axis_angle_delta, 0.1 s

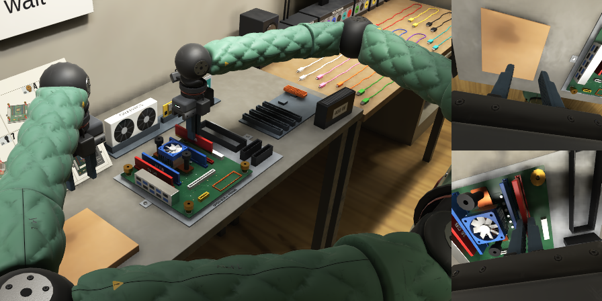R 781 -49 80, 0 0 -100, -6 -100 0, 5. L 758 336 174, 0 0 -100, -6 -100 0, 42. Camera 50 830 823, 47 -67 -57, -80 -60 3

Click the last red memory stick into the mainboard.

right position: 0.0 0.0 -1.0; rotation: 0.89 -0.45 -0.04 0.1; gripper: 0.0
left position: 0.0 0.1 0.0; rotation: -0.98 -0.02 0.21 0.1
